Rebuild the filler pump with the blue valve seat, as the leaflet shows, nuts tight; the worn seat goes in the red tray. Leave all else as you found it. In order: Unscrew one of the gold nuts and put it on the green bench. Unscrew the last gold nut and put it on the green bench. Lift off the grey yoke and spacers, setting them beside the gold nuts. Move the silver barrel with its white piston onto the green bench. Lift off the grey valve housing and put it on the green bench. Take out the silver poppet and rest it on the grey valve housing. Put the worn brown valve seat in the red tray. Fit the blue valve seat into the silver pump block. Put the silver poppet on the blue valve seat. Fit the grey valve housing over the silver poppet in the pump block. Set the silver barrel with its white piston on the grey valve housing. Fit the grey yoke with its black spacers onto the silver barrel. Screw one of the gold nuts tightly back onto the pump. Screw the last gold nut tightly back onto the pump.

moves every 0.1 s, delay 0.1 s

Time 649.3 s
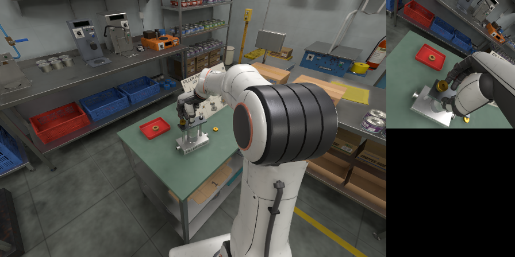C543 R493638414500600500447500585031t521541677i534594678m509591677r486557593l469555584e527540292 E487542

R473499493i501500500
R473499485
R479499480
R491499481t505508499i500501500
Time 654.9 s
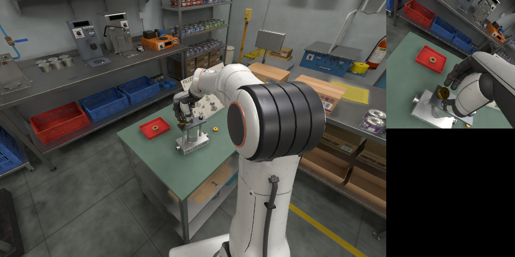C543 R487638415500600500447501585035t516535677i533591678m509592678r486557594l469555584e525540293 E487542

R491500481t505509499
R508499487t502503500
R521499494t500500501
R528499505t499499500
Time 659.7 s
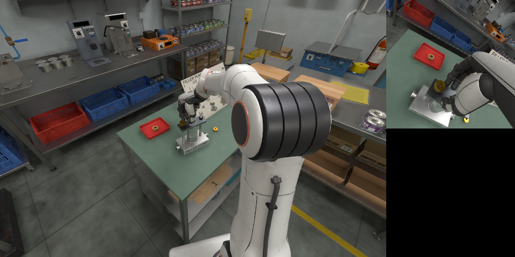C543 R494639415500600500447500585030t522540677i534591678m509592678r486557594l469555584e527540293 E487542

R490499500
R480499499
R474499493
R473499485
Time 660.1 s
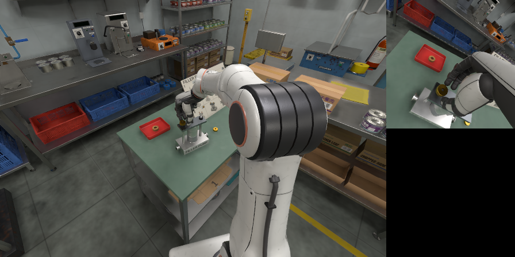C543 R489639416500600500447500585032t521539677i533593678m509593678r486557594l469555584e526540294 E487542

R479499480t506506499
R490499481t505509498
R508499487t501503499
R521499494
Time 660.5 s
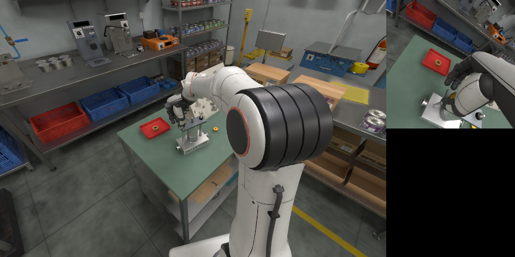C543 R481639409501600500447500585031t522540676i533593678m509593678r486557594l469555584e525539289 E487542

R529499505t499499500
R531500513t499499501m499494499
R523501517m499489497
R513501518i498492499m500493498
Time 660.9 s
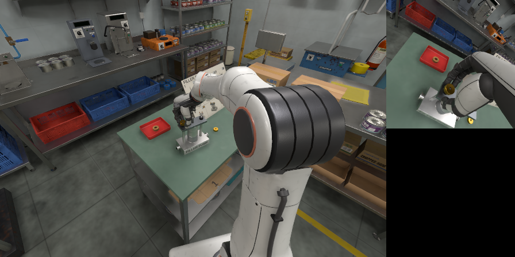C543 R490638410500600500447499585036t522541676i535599679m509597679r486557594l469555584e527539289 E487542

R496500512i499491499m500499500
R481499504m500501501
R473499493i500501500m500502501
R473499485
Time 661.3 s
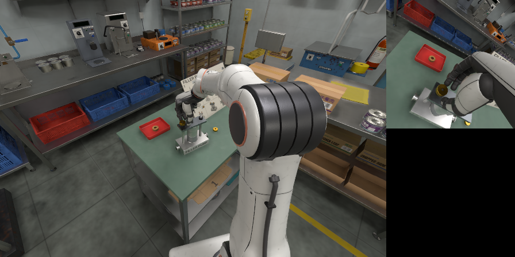C543 R489639416500600500447500585030t520540677i534591678m509591678r486557594l469555584e526540294 E487542

R479499480t507506499
R490499480t507509498
R507499486t502503499
R521499495t499500500
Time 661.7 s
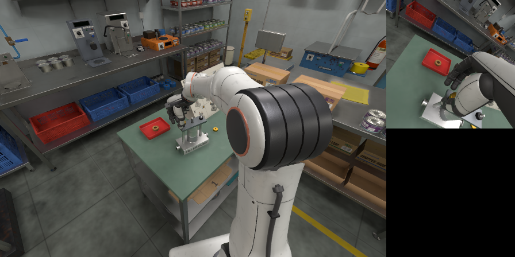C543 R481639409501600500447500585031t522541676i533593678m509592678r486557594l469555584e525539289 E487542

R528499506
R531500513m499494498
R523500517m499490497
R513500518i498493498m500493497
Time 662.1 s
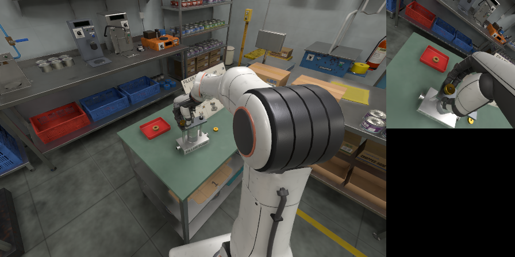C543 R490639410500600500447500585036t521541676i535599679m509597679r486557594l469555584e527539289 E487542

R496500512i499491498m500499499
R481499503m500501500
R473499493i500500501m500502501
R473499485
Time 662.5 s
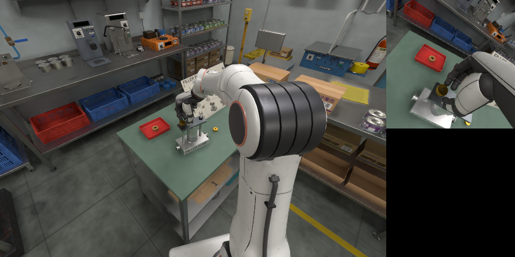C543 R488639415500600500447500585033t517537677i534591677m509592677r486557594l469555584e525540294 E487542

R479499480t507505500
R490499481501499500500t507509499
R508500494500495500500t502503499
R520500508500490501500t500503500i500496500m500498501
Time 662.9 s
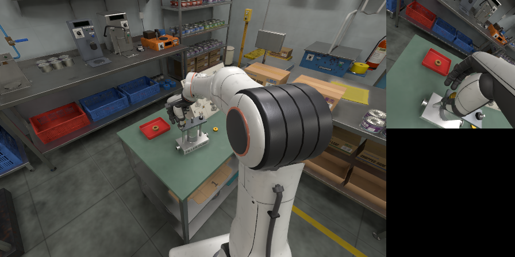C543 R482639409501600501446500584030t522541677i533592678m509592678r486557594l469555584e525539289 E487542

R518500511499484501500t499504500i500494499m500496500
R508499504500482501500i500493500m500500499
R501499500500488500500t499499500i500494500m500501500
R500499499500496500500t500507498i500498499m500496499r500500499
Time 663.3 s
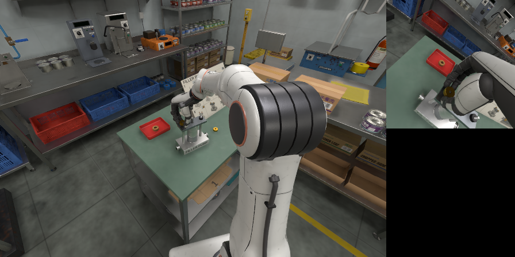C543 R487639411500600500430500572026t522542677i534587678m509590678r486557594l469555584e526541295 E487542

Rt502526492i498490496m499487496r500501496l501501497
Rt503537487i497486494m499482493r500500496l501501496
R501498500t503537486i497485494r500500496
Rt504540484i497483494m499481492r500500496l501501496
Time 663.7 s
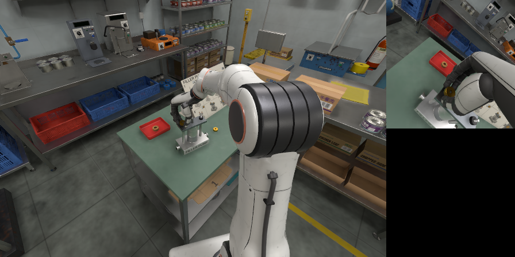C543 R487640411500600500428500569021t522544676i533585677m509589677r486557590l470556581e527541296 E487542

Rt505546480i497480492m499478490r500500496
R501498501500506500500r500501496l501501497
R500498501500512500500r500501496l500501497
R500498501501515500500r499501496l500501497
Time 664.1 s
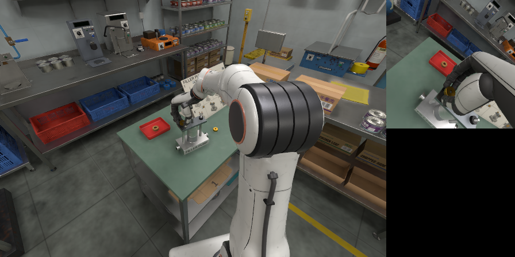C543 R487640411500600500432500573020t522545676i534584677m508589677r486558586l470557577e526540294 E487542

R501498500501516500500
R501499500500516500500t505546479r499501497l500501497
R501499501500516499500
R501499501501516499500
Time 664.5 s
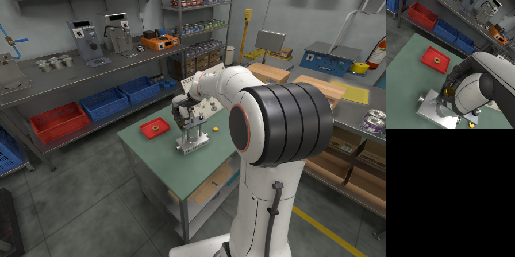C543 R487640411500600500447500585020t521545676i534584677m508589677r486558582l469558574e526539291 E487542

R501499501501516499500m499477489r500502498l500500499
R502499501500516499500
R503499501500516499500
R503499501500516500500
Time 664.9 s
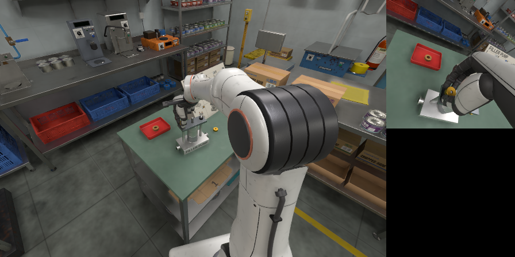C543 R486640412500600500468500595019t522546676i534582677m508590678r486560580l469559572e525539288 E487542

R504499501501516500500
R504499501500516499500
R504499501500516499500
R504499501500516499500
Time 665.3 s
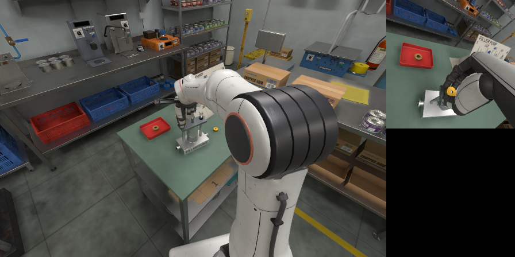C543 R486640412499600500493500600019t521546676i534582677m508590678r486560579l469559572e524538287 E487542

R505498500500516499500
R505498501500513499500t507544480i496484493m499475488r500501500
R505498501500509499500
R506498500500507499500
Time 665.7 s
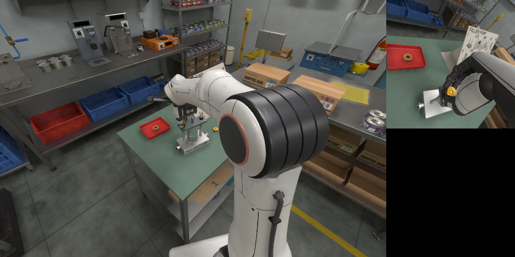C543 R486639412500600500512500599019t519546676i533581676m508591678r486561580l469559572e522539288 E487542

R506498500500507500500t510545480m499474488
R506498500500507500500
R502499499500500500500
hold
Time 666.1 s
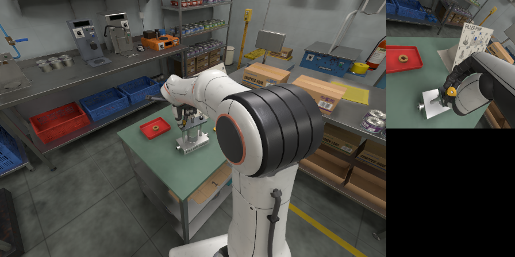C543 R486640412500600501518499598019t519546676i533581676m508591678r486561580l469559572e522539288 E487542

hold
R503499499500501500500
hold
Rt508538485i498487495m500477490
Rt503517495i499494498m500490496
R503498499t500499500i500501500m499500500
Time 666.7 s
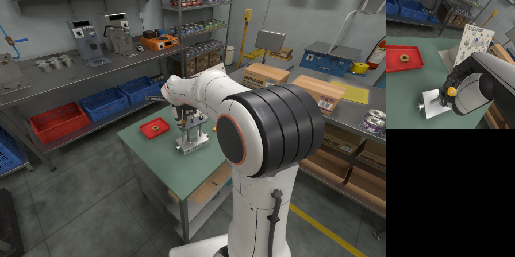C543 R485640412500600501515499599019t520546676i533582676m508591678r486561580l469559572e521539288 E487542

Rt500499500m499501500
Rt500499500i500502500m500501500
Rt500499500i500502500m500502500
Rt500496500i500505500m500504500r500500501l500500501
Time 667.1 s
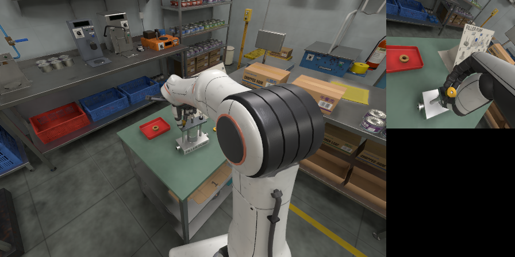C543 R485639412500600501516499599025t520543676i533584677m508593678r486561580l469559572e521539288 E487542

Rt501489500i500513501m500510500r500500504l500499502
R501499499i500516501m501507500r500499506l501497508
R501497499t501495500i500509501m501503500r500497510l501498505
R501493499m501498499l502497505
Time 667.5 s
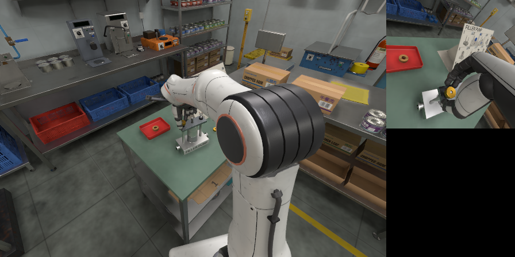C543 R486639412500600501516499599044t520534676i533597678m508601678r486561583l469557575e521539288 E487542

R501483499t501501500r500499503l501498504
R501473500m500499500r500500503
R507466504500497500500
R516469509500494500500l500501502
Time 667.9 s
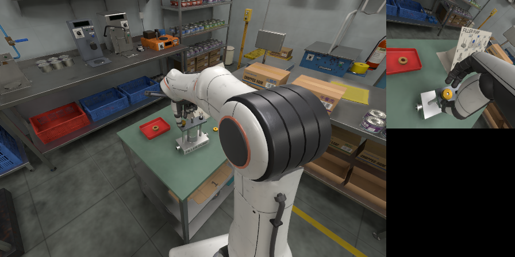C543 R486633412500600501516499599044t521534676i533599678m509600677r486558591l470554582e522538286 E487542

R528482518500489500500r500499502
R537497525500485501500l500501502
R542506528500484501500
R543507528501484501500
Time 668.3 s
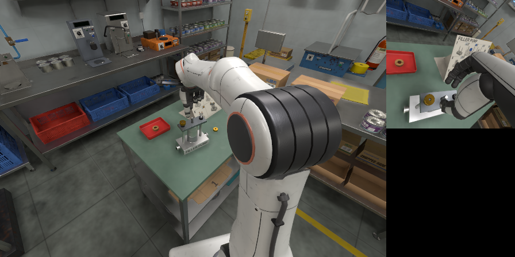C543 R496625419500600500501500600044t521534676i533599678m509600678r486557594l470555584e525538288 E487542

R542506527502484501500
R542506527502485501500
R542507527501484500500
R542509528501484500500
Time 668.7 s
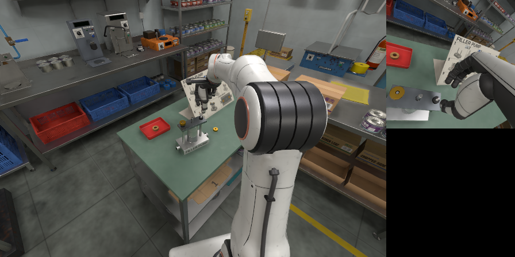C543 R514628431499600501477499597044t521534676i533599678m509600678r486557594l469555585e530542299 E487542

R539512526501483501500
R536517523502483501500
R530527518502488500500
R522537513501494500500
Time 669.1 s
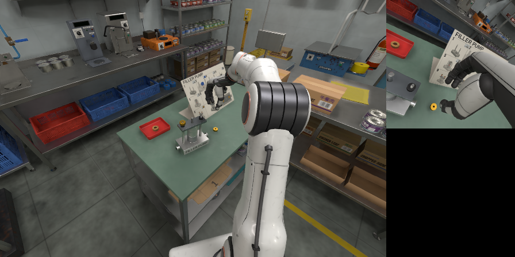C543 R531633443499600501453499588044t521534676i533599678m509600678r486557594l469555585e537551315 E487542

R513545508
R506549503501499500500
R502551500
R500551498
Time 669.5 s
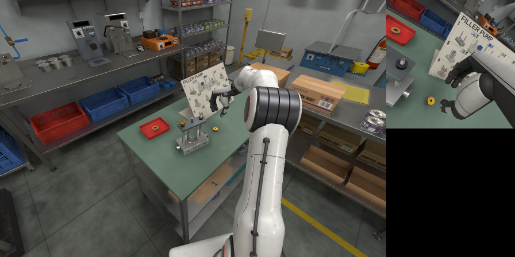C543 R537652447498600501447498585044t521534676i533599678m509600678r486557594l469555585e542559324 E487542

R499542498
R499532498
R499517498
R499506498
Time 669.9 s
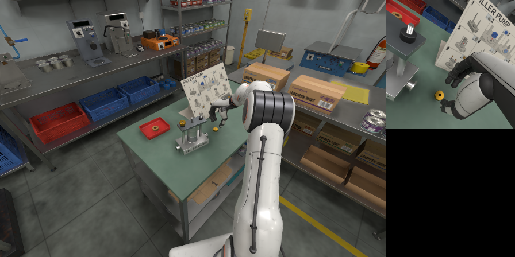C543 R538672447498600501447498585044t521534676i533599678m509600678r486557594l469555585e543564329 E487542

hold
hold
hold
hold
R497508501
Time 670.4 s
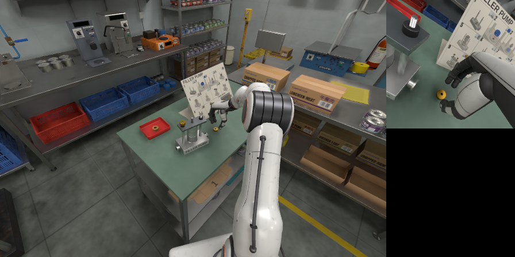C543 R537672447499600502447498585044t521534676i533599678m509600678r486557594l469555585e543564329 E487542

R495517502
R496522501
R499520500500500499500
R501514499
